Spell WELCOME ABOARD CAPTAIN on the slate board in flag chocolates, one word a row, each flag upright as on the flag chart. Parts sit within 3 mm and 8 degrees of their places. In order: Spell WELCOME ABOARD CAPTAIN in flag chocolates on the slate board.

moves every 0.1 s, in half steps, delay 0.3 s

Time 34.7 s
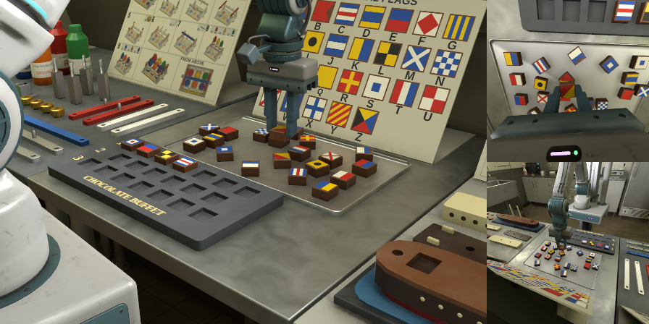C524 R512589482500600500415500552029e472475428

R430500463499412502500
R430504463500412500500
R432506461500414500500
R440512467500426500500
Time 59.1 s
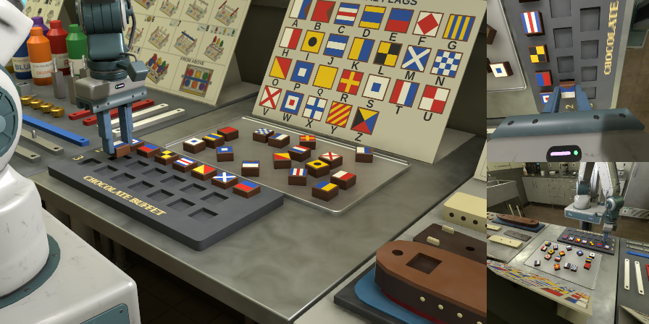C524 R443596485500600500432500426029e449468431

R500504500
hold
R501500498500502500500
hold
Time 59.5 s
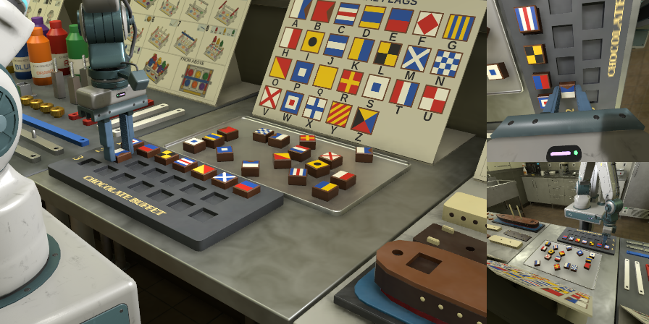C524 R443599485500600500432500426029e450470433

hold
R500502500500500500510
R500502500500500500509
hold
R500498500
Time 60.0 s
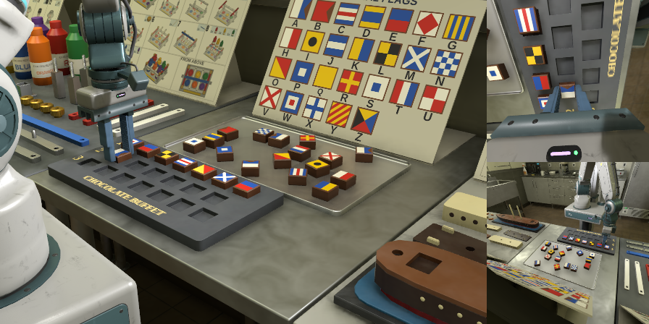C524 R443599485500600500432500427029e449470433

R500494500
R500486500
R502476501500498500500
R503468502500496500500
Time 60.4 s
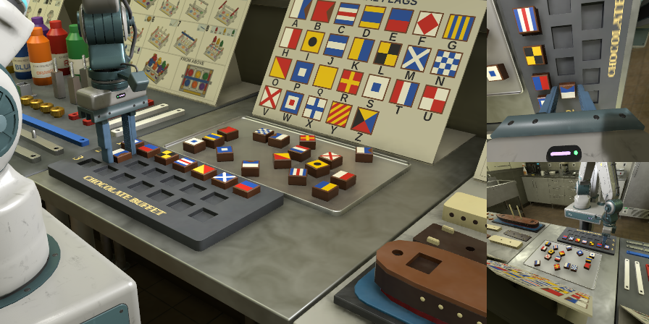C524 R443599485500600500432500427038e449470434

R518468513500484500500
R544476528500462500500
R571486548500436500500
R593494562500418500500
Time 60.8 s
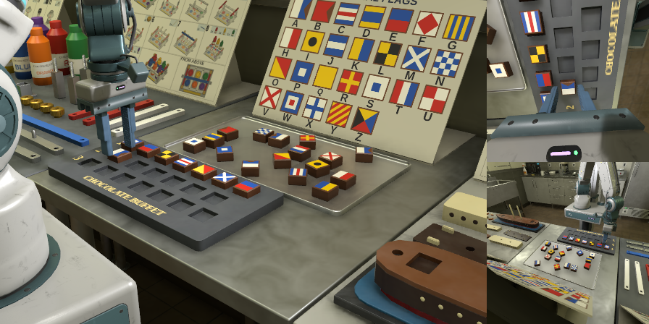C524 R444595485500600500433500426038e450468431

R605498571500408500500
R611500573500404500500
R611504573500402500500
R609508571500402500500
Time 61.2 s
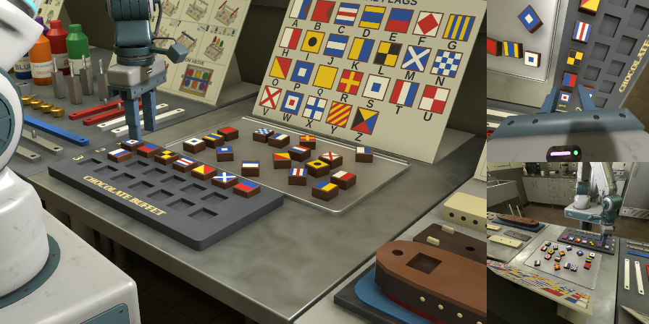C524 R456591494500600500466500406038e460471431

R597512565500412500500
R581514553503428500500
R554516538503450500500
R526516519501474498500
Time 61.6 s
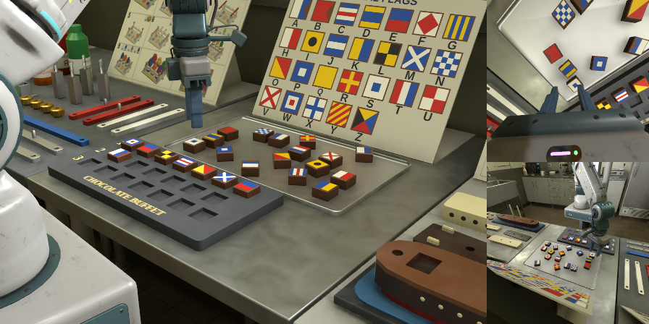C524 R478592508500600499532499405038e478486434

R508514506
R500508500
hold
hold
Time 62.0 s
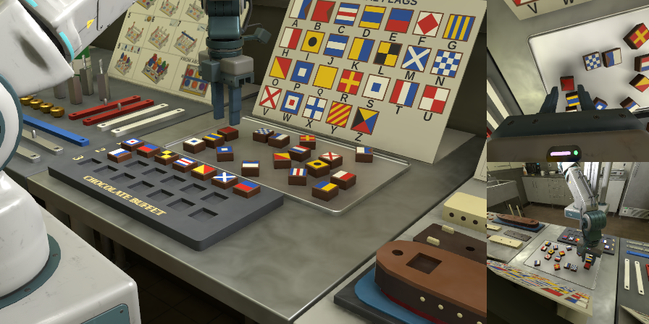C524 R491595516500600500565500424038e485498438

R499500502
hold
R500500500
hold
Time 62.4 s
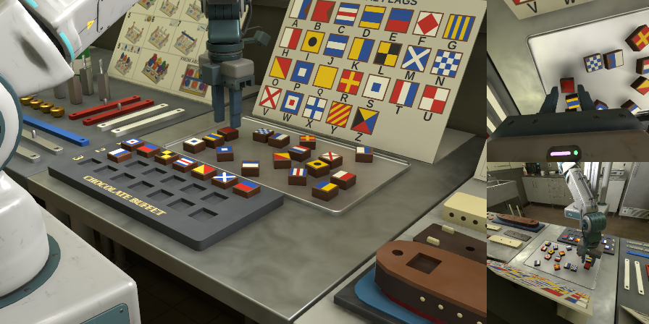C524 R491596516500600500565500424038e485498438

hold
R500512500500498500500
R500522500
R500528500
R500522500
R500514500
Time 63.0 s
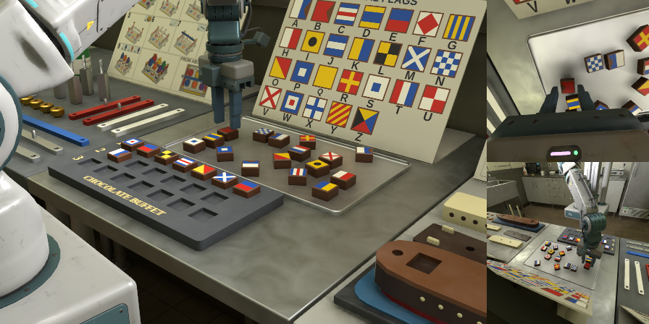C524 R491597516500600500565500424038e485498438

hold
R500500500
R498498499502500501462
hold
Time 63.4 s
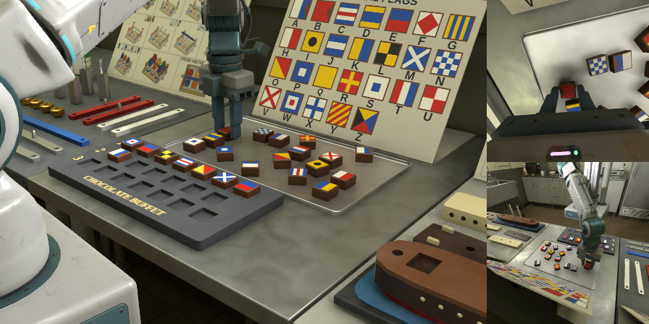C524 R491601516500600500565500424038e485501439

R500500500500500500500
hold
hold
hold
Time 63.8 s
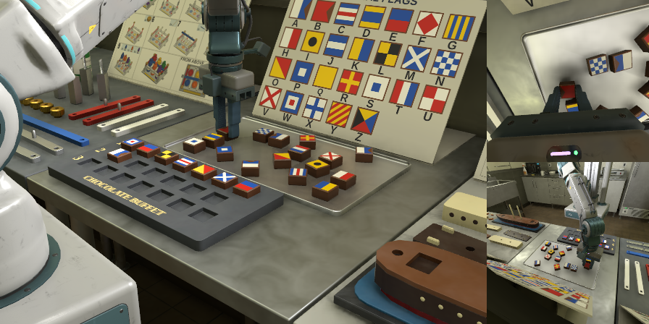C524 R491601516500600501565501424029e486501439

R500484500
R500470500
R500454500500502500500
R498452496500508500500
R490454487500526500500
